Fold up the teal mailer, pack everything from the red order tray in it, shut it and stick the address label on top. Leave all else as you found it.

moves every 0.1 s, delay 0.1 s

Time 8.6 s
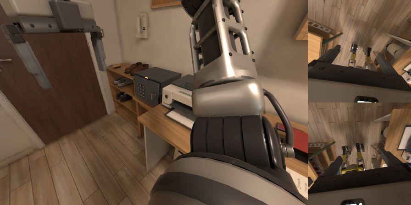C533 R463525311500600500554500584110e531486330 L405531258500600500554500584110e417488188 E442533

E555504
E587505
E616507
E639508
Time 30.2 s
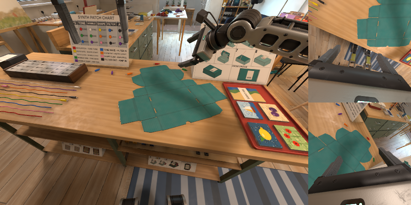C545 R538557374458566562544455578110e611527288 L471526328500600500600500505110e421483278 E497545

R514543487466528503500e485507515
R514540484469527500500e486505512
R513536482472525498500e486507512
R513530480475523496500
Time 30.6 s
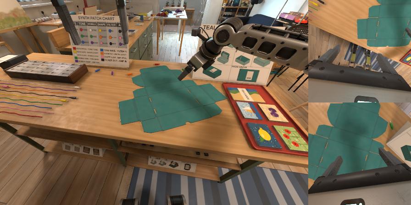C545 R543573368475588541572488568110e607530292 L471527328500600500600500505110e421483278 E497545

R513525480478521495500
R512522480481518494500
R510517482484516494500e491506506
R508513484486513494500e492506505
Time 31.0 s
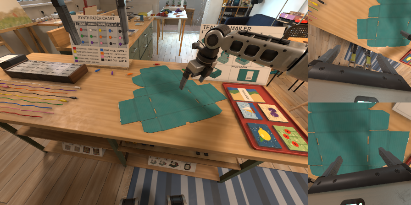C545 R549585359492599514590501543110e601533297 L471527328500600500600500505110e421484278 E497545

R507509486489511495500e493504505
R506506489492508496500e495504503
R504505492494506497500
R502503495496503498500
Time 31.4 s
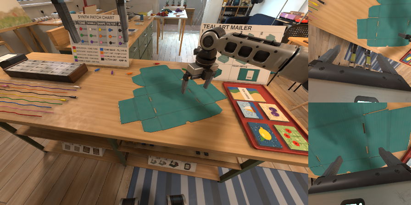C545 R551588354499600502595500530110e599535298 L471527328500600500600500505110e421484278 E497545

R501502498
hold
R500500500500500500500
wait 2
L501500500
L504501500500499498500
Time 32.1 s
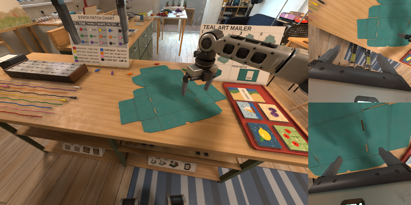C545 R552588353500600500596500529110e598535298 L471527328500600500600500505110e421484278 E497545

L509503499499497495500
L514505498498496493500
L520506497496494490500
L526507496495492487500
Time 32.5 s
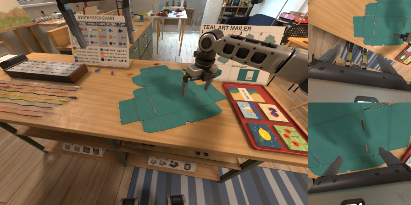C545 R552588353500600500596500530110e598535298 L477529327510599497599490511110e420485279 E497545

L531506495494489485500
L536505494491487483500e499509506
L541502493488485480500e499510506
L543499492485482478500
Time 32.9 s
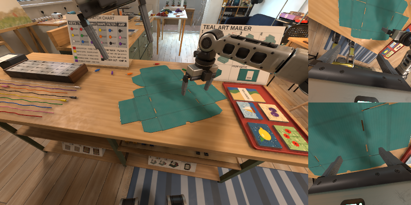C545 R552588353500600500596500530110e598535298 L490530325532594490592472529110e420488282 E497545

L545494491482479477500
L546488492477477476500
L545482495472475475500
L543476498467474475500
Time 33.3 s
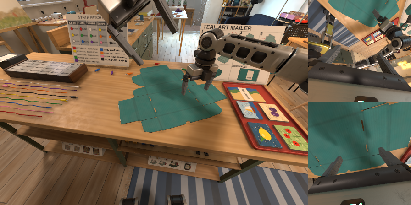C545 R552588353500600500596500530110e598535298 L512526321570569480559460570110e418496287 E497545

L538471503461473475500
L533468509455472475500
L526467517450472476500
L518469526445473476500
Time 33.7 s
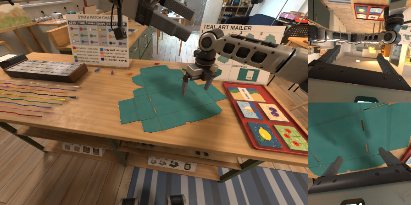C545 R552588353500600500596500530110e598535298 L527512325595526484515505599110e417505291 E497545

L510474534440474476500
L501482542436476477500
L494494547432478477500
L492509547431480477500
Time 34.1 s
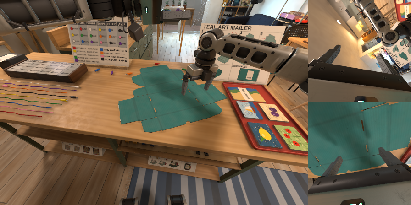C545 R552588353500600500596500530110e598535298 L528505342598490515500583555110e415515293 E497545

L497524537436483479500
L506536520445487483500
Re500501500 L513546503451492488500e509550507
L514552491452495492500e510551504
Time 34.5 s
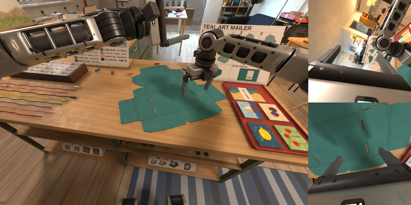C545 R552588353500600500596500529110e598536298 L530519352590492543520594474110e416533297 E497545

L513558485451497496500e512548501
L510564491446495500500e516534502
L506566502443489504500e519514505
L501564508445484506500e519500507
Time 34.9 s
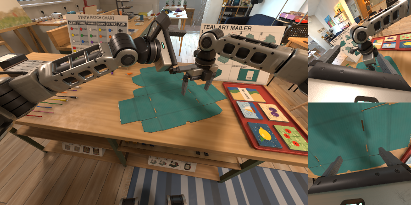C545 R552588353500600500596500530110e598536298 L534546349585528545528547417110e423548298 E497545

L496560506449480507500e517494507
L491554501453478508500e518493507
L488549495456476510500e517493506
L486543491459475511500e518492506
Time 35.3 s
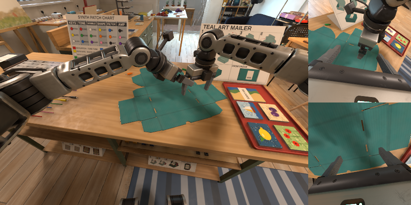C545 R552588353500600500596500530110e598536298 L531570349566566534555488417110e430546300 E497545

L485538487462474512500e518493505
L484532484466474512500e516494504
L483526483470475513500
L483520484474476514500
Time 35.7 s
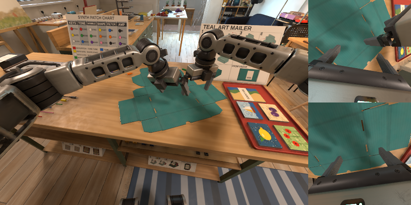C545 R552588353500600500596500530110e598536298 L524584343543589514584467457110e437543302 E497545

L484514486479477514500
L485509491484478514500
L486506496489479513500e512488502
L487503500493481512500
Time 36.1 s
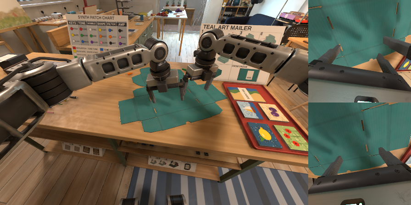C545 R552588353500600500596500530110e598536298 L518589339521598501598479495110e443540303 E497545

L488500502496483511500
L489499503497484510500
L491498504499486509500
L493498504500489507500e506490500
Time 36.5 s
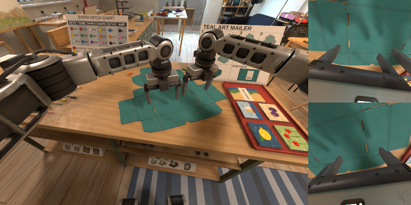C545 R552588353500600500596500530110e598536298 L513588340506600499598494520110e447536304 E497545

L494498503500492505500
L495498503500494503500
L498500501500497502500
hold
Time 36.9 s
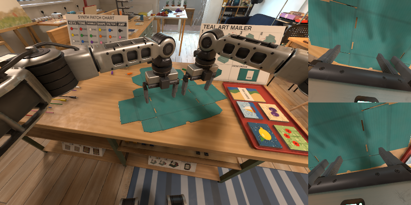C545 R552588353500600500596500530110e598536298 L511588341501600500596500529110e449534304 E497545

L500500500
hold
hold
R500508500500500500460e500500500 L500508500500500500460
R500516501500500500460e500502500 L500516501500499500460
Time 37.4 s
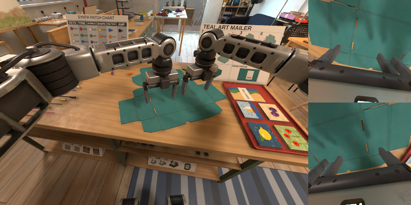C545 R552589353500600500596500530092e598536298 L511589341500600500596500529110e449535304 E497545

R500520501500500500460e499508500 L500520501500499500460
R500519501500500500460e499509500 L500519500500500500460
R500518500500500500460 L500517500501500500460
R500519500500500500470 L500519500500500500460
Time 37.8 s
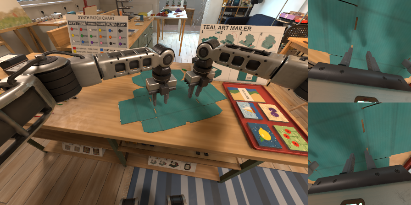C545 R552597354500600500596500530013e598539298 L511597341500600500595500530030e449539304 E497545

R500515501 L500515500
R500512500 L500513500
R500508500 L500507500
R500503500
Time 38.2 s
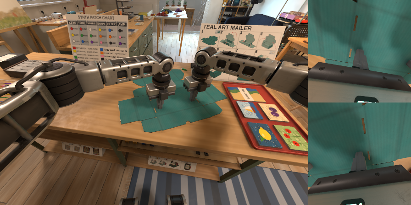C545 R552602354500600500596500529000e598541299 L511602341500600500596500530000e450541304 E497545

L500504500
hold
R499503498500501500500 L498504499
R493503492500503500500 L491504494500503500500
R486503484499505500500 L481504489500506501500
R482503479499505500500 L475504487499507501500
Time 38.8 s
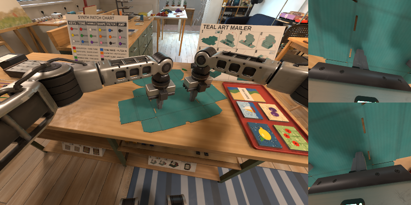C545 R550602352500600501596500527000e598541298 L509602340501600501596499527000e445542303 E497545

R481503479500506500500 L473504488499507501500
R481503480500506500500 L473504488499507501500e471498496
R481504482499506500500 L473504489499507501500
R480503482499506501500 L472504490499507501500
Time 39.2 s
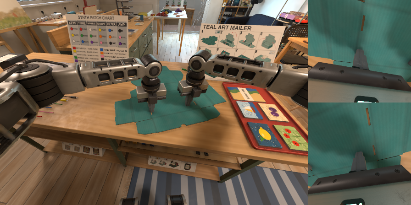C545 R542602344501600501598499518000e598542298 L499602335500600501599500517000e433541302 E497545

R478504482499506501500 L472504492499507500500
R478503483499506500500e493500504 L472504493500507500500
R478503484499506500500 L472503494500508501500
R477503485500506501500 L471503495499508501500
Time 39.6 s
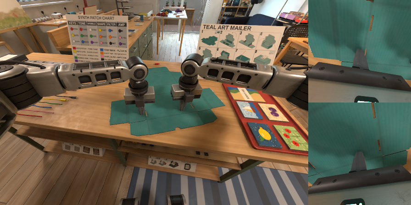C545 R534602336501600500600499509000e595542300 L488602332501600501600499506000e422541299 E497545

R477504486500507501500 L473503496499507501500
R476503487499507500500 L483503498
R477502490499506500500 L492502500
R484493497 L494493504
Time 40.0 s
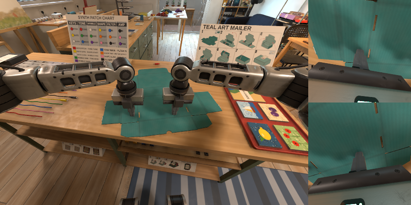C545 R524602331501600500600499499000e589543303 L480602330500600500600500498000e416541296 E497545

R491484509500501501500 L491485510
R493484528 L483485522e496488499
R491492542 L474493532
R489497550e467493511 L468498538
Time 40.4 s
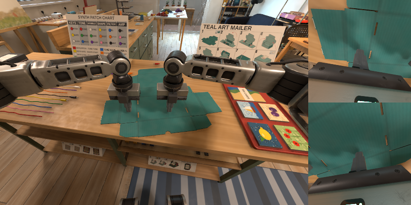C545 R520597338500600500600500497000e582541306 L474597337500600500600500498000e414537296 E497545

R489498550 L468498538
R489497548 L470498536
R490497545 L471499535
R493498530 L470499535
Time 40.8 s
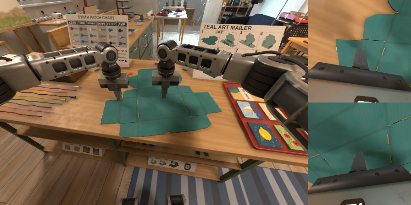C545 R515596358500600499600500497000e564539309 L460596353500600500600500498000e416537297 E497545

R498499512 L470498535
R500500503 L480499524
L492500510
R500500500
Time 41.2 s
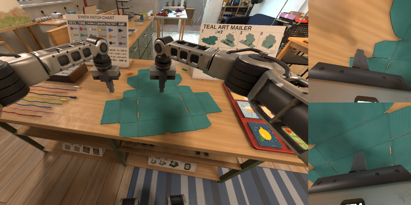C545 R514596364500600500600500498000e561539309 L450596365500600499600500498000e421537299 E497545

hold
hold
hold
R522501505500498500500 L517504490500492500500
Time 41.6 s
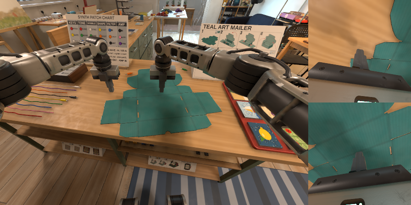C545 R514596364500600500600500498000e561539309 L450596365500600500600500498000e421537299 E497545

R545502509500496500500 L531509481500486500500e497503498
R555503511500495500500 L526515485500489500500e500504500
R553503511500495500500 L508517494
R552503511500495500500e527500495 L491512499500503500500
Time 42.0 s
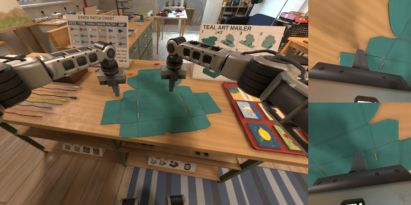C545 R532596367500600500600500503000e574540308 L459600359499600500599501512000e421539298 E497545

R553502511500495500500e525497493 L481503500500508500500
R552504510500495500500e519498496 L477500500500510500500
R548506510500496500500 L478501500500509500500
R531511507 L486500500500506500500
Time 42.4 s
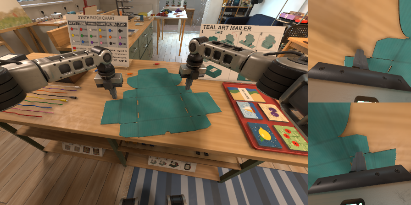C545 R554598372500600500599500511000e583539305 L451602359500600500600500501000e416539296 E497545

R511515501
R497511493500501499500
R492504486500504499500
R490500483500505500500
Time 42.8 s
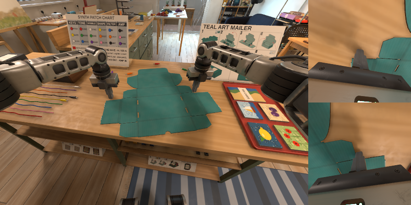C545 R559603371500600500599500510000e586541304 L449602359500600500600500498000e415539296 E497545

R488500482500505500500
R488500483500505500500
R489500483499505500500
R489500483499505500500
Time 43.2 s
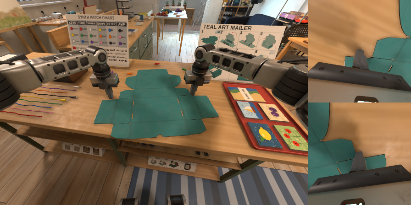C545 R554603364500600501600500503000e591542302 L449602359499600500600501498000e415539296 E497545

R489498484500504500500 L500498501
R488489490500503500500 L500489509
R485481498 L501480516
R470485504 L501485512
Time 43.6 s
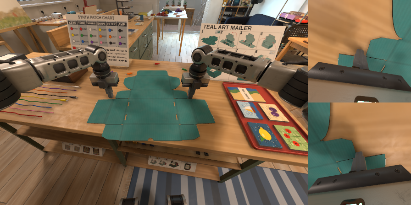C545 R549599358501600500600499497000e592541301 L449599362499600500600501498000e419538298 E497545

R455494506e466495514 L500495504
R447499506e459497514
R446499506e455498512 L500500500
R446500506e451500509
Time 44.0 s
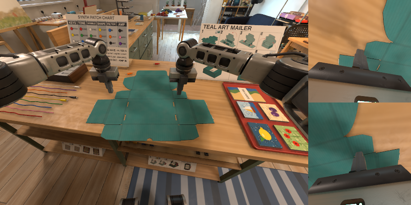C545 R530596361501600500600499497000e575539307 L449597364499600500600501498000e420537298 E497545

R449499506e450500506
R468500503e469499502
hold
R501500501
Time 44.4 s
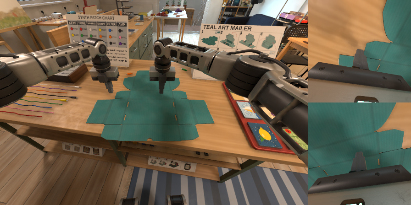C545 R513597362501600500600499497000e561539309 L449597364499600500600501498000e420537298 E497545

hold
hold
hold
hold
hold
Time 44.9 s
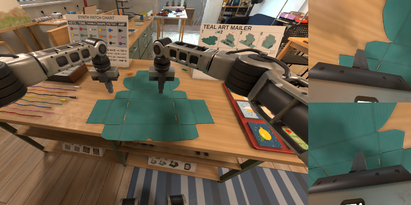C545 R513596363501600500600499497000e561539309 L449597364499600500600501498000e420537298 E497545

R500509502500499500500 L500507500500499500500
R499517504500498500500 L501513500500498500500
R499518503 L502516500
R499512501 L503512500
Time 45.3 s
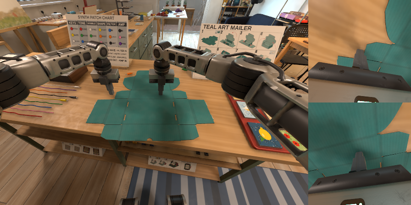C545 R513602364500600500600500499000e559542309 L450601364499600500600501500000e420539298 E497545

R500506500 L507507500
L510502501
L508495501
R500506500 L507488501500500499500
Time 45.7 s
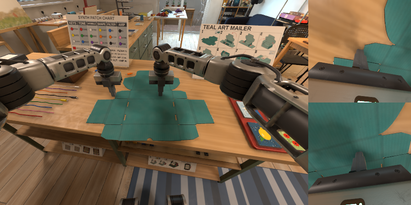C545 R513602364501600500600499499000e559542309 L451602364498600500600502500000e422540299 E497545

L510479501500500497500
L514475500500501495500
L519474500500501490500
L525477500500500485500
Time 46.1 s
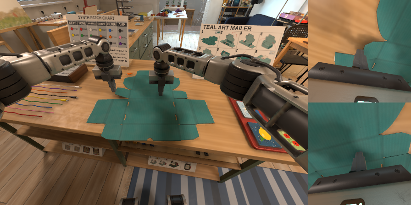C545 R513602364501600500600499499000e559542309 L455592364505600500600495500000e421536299 E497545

L530484500500500482500
L533491500500501482500e499502500
L534500500499501488500
L533506501
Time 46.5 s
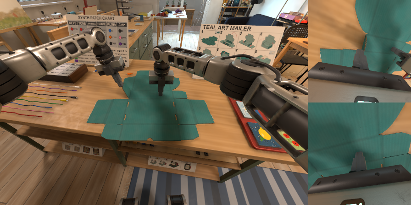C545 R513602364501600500600499499000e559542309 L466587364526597500597474499000e420536299 E497545

L530512501500500505500
L526519501500500513500
L519524501500500516500
L511525501500500516500
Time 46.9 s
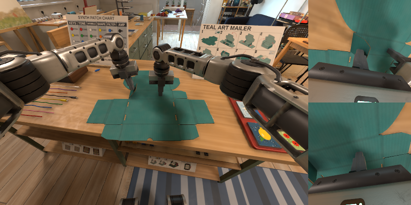C545 R512602364500600500600500499000e559542309 L479594364513599500599487500000e434538303 E497545

L505523501500500512500
R501504500 L502519500500500508500
R505494500 L499513500
R513483500 L499507500
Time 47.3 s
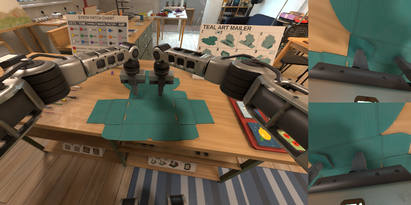C545 R513601364501600500600499499000e560542309 L481601364500600500600500500000e442540303 E497545

R530484500 L499507500
R545494500
R553500501
R552500501e541496491
